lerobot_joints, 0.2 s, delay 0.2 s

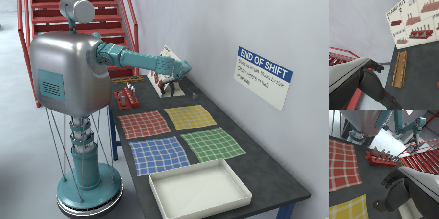R joints 28 89 -42 95 127 -67 -92, 348 -439 112, 0 0 -100, 13 99 0, 48, tips 15 15 124, 21 78 125, 4 78 125. L joints 53 22 -49 121 24 -109 57, 473 98 189, 0 0 -100, -100 0 0, 96, tips 15 12 123, 21 -106 124, 4 -106 125. Torso joints 337. Base. Camera -1008 -1069 834, 79 38 -49, 44 -90 2
{"right_j1.pos": 28.1, "right_j2.pos": 89.1, "right_j3.pos": -41.9, "right_j4.pos": 94.5, "right_j5.pos": 127.3, "right_j6.pos": -66.8, "right_j7.pos": -92.2, "right_grip.pos": 50, "right_thumb_x.pos": 14.9, "right_thumb_y.pos": 15.5, "right_thumb_z.pos": 124.1, "right_index_x.pos": 21.3, "right_index_y.pos": 78.2, "right_index_z.pos": 125.2, "right_middle_x.pos": 4.2, "right_middle_y.pos": 78.4, "right_middle_z.pos": 125.0, "left_j1.pos": 53.4, "left_j2.pos": 22.1, "left_j3.pos": -48.6, "left_j4.pos": 120.5, "left_j5.pos": 23.8, "left_j6.pos": -109.1, "left_j7.pos": 56.7, "left_grip.pos": 100, "left_thumb_x.pos": 15.2, "left_thumb_y.pos": 12.0, "left_thumb_z.pos": 123.1, "left_index_x.pos": 21.2, "left_index_y.pos": -105.7, "left_index_z.pos": 124.2, "left_middle_x.pos": 4.1, "left_middle_y.pos": -106.2, "left_middle_z.pos": 125.3, "t1.pos": 336.7, "forward.pos": 0.0, "left.pos": 0.0, "turn_left.pos": 0.0}

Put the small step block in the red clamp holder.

{"right_j1.pos": 26.5, "right_j2.pos": 91.8, "right_j3.pos": -43.2, "right_j4.pos": 94.8, "right_j5.pos": 130.3, "right_j6.pos": -55.9, "right_j7.pos": -83.3, "right_grip.pos": 50, "right_thumb_x.pos": 14.7, "right_thumb_y.pos": 15.3, "right_thumb_z.pos": 124.1, "right_index_x.pos": 21.3, "right_index_y.pos": 78.0, "right_index_z.pos": 125.3, "right_middle_x.pos": 4.2, "right_middle_y.pos": 78.5, "right_middle_z.pos": 125.0, "left_j1.pos": 53.4, "left_j2.pos": 22.1, "left_j3.pos": -48.6, "left_j4.pos": 120.5, "left_j5.pos": 23.8, "left_j6.pos": -109.1, "left_j7.pos": 56.7, "left_grip.pos": 100, "left_thumb_x.pos": 15.2, "left_thumb_y.pos": 12.0, "left_thumb_z.pos": 123.1, "left_index_x.pos": 21.2, "left_index_y.pos": -105.7, "left_index_z.pos": 124.2, "left_middle_x.pos": 4.1, "left_middle_y.pos": -106.2, "left_middle_z.pos": 125.3, "t1.pos": 336.7, "forward.pos": 0.0, "left.pos": 0.1, "turn_left.pos": 0.0}
